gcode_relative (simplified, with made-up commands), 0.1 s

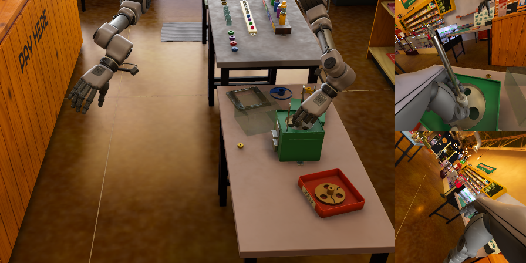R 685 -274 284, 31 -29 -90, 92 -15 37, 96, tips 15 -12 123, 26 105 124, 5 106 125, -16 106 122, -40 102 103. L 399 411 137, -14 -32 -94, -87 50 -4, 34, tips 14 -23 124, 23 -72 125, 5 -72 125, -12 -41 61, -27 -39 55. Base. Camera 1970 385 1179, -79 -18 -58, -22 98 -1

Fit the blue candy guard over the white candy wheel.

T2 G91 G1 X0.0 Y0.0 Z0.0 A0.0 B0.0 C0.0 S37.6
T2 M100 (index) -0.5 1.3 0.0
